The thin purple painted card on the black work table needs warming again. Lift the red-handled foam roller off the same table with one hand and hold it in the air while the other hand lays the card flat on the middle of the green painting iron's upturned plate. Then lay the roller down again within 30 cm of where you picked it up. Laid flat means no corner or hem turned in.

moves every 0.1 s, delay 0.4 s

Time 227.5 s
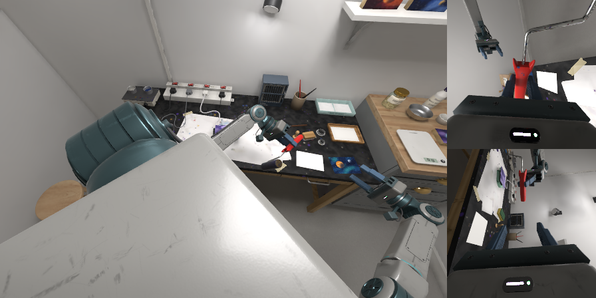C556 R630652326440509580495400507065e592627229 L575655360577549459462586533024e464642326

L447512547508491514500
L447511547508491514500
L446511547509491514500
L446511547509491514500
L446511547508491514500
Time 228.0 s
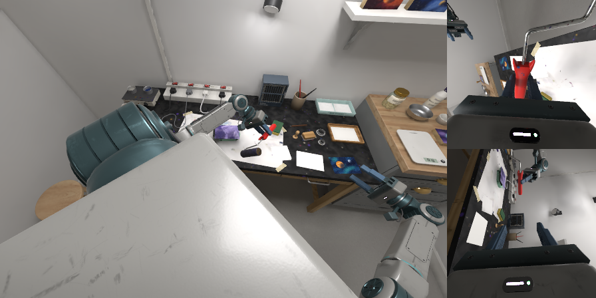C556 R631652326440509579495400507065e593627228 L552661381569569476440572536024e444633338

L446511547508491514500
L446511547508491514500
L446512547509491514500
L445512547508491514500
L445512547508491514500
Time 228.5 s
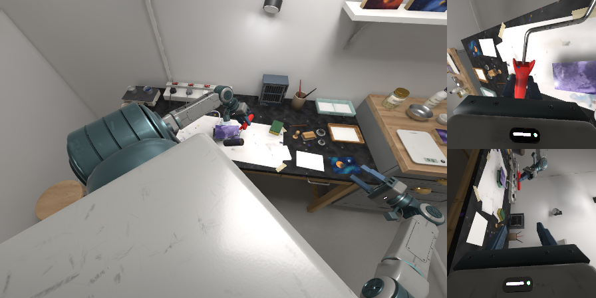C556 R631652326440509579495400507065e593626228 L529667403555584494423553534024e430622346

L445512547508491515500
L445513546509491515500
L446514546509491515500
L446515545508492514500
L447517545507492512500
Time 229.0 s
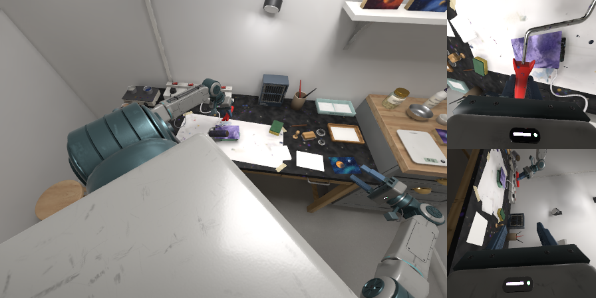C556 R631652326440509580495400507065e593626228 L505673424536593511409532528024e424613351

L449521543506493511500
L452527540506494509500
L463536531505496507500
L478546517503497505500
L492549505
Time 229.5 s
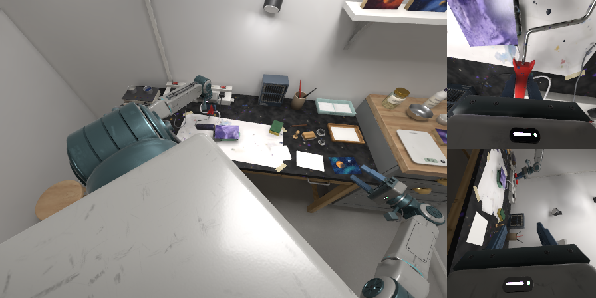C556 R631652326440509580495400507065e593626228 L482681445514596525402510518024e426611355

L500546499
L502537497
L502528497
R499498498 L502518497
L501508498
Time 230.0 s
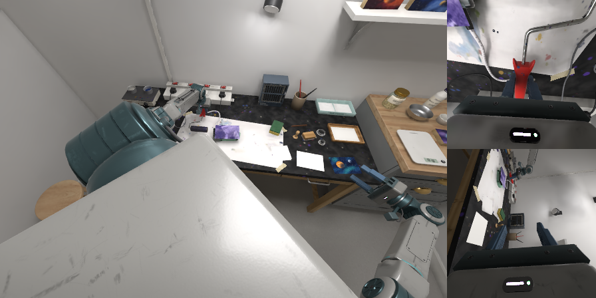C556 R631652325440509580495400507065e593626228 L469699456505595530401501513024e440615357

hold
L500498498
hold
hold
hold
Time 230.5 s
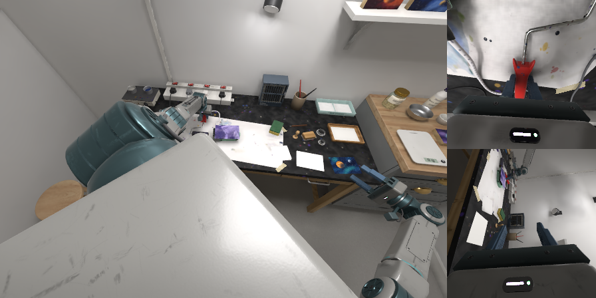C556 R631652325440509580495400507065e593626228 L470709456505595530401501514024e451617358

hold
hold
R500499498
hold
hold
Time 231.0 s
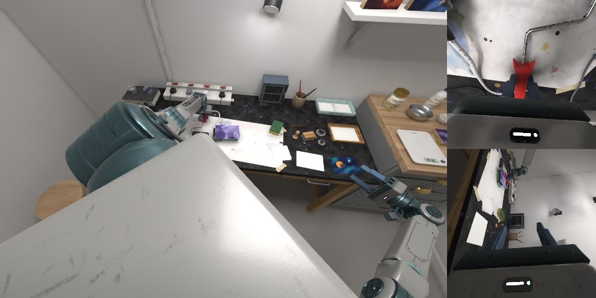C556 R631652326440509580495400507065e593626228 L470709456505595530401501514024e451617359

hold
R500498499 L500498498501500500540
hold
hold
hold
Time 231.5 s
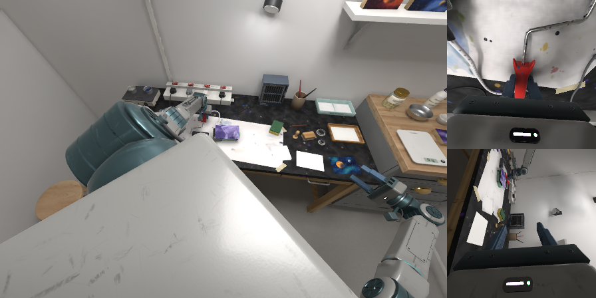C556 R631652325440509580495400507065e593626228 L470709456505595530401501514024e451617359

L500498499
L500498499500500500500
L500492499
L499482498
L499469497
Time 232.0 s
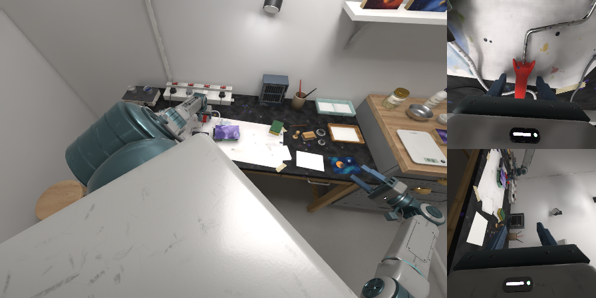C556 R631652326440509580495400507065e593626228 L470709455505595531401500514064e451617358

L499456494
L500449489
L501448485
L502454482
L503462482
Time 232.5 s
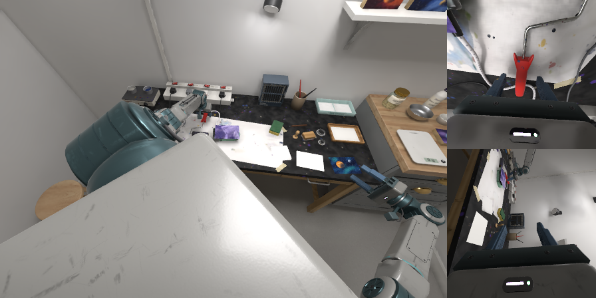C556 R631652326440509579495400507065e593626228 L470703455504595531401500513064e446617357

L502473485
L501485491
hold
L500497498
hold
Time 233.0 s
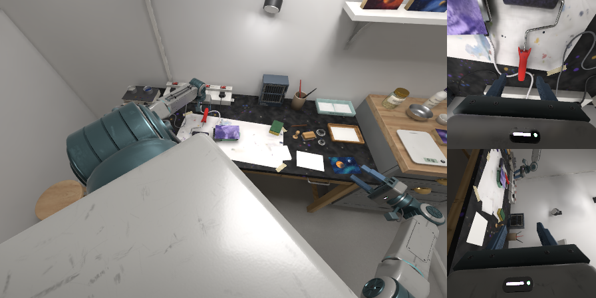C556 R631652326440509579495400507065e594626228 L471684450504595531401500513064e427611355

hold
hold
hold
hold
hold
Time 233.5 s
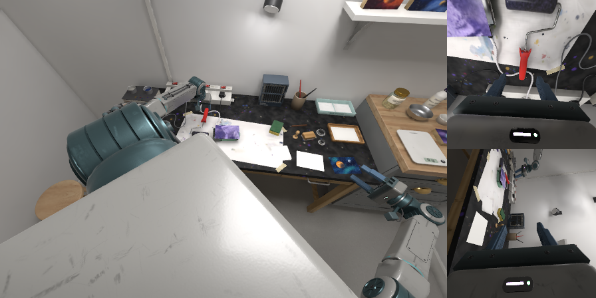C556 R631652326440509579495400507065e593626228 L471682448504595530401500513064e423609354

hold
hold
hold
hold
hold
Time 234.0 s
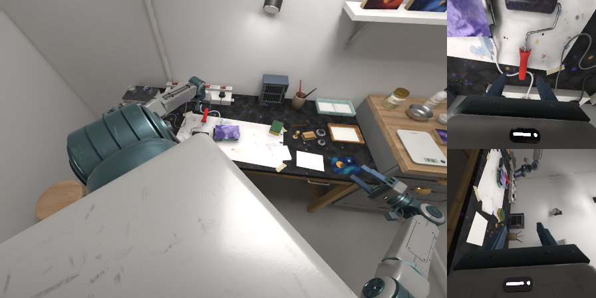C556 R631652326440509579495400507065e593626228 L471682448504595530401500513064e423609355

hold
hold
hold
hold
hold
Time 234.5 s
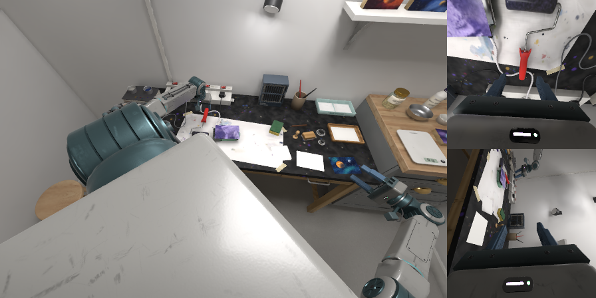C556 R631652326440509579495400507065e593626228 L471682448504595530401500513064e423609355

hold
hold
hold
hold
hold
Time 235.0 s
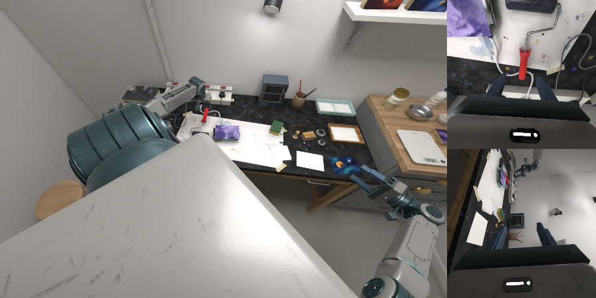C556 R631652326440509579495400507065e593626228 L471682448504595530401500513064e423609355

done
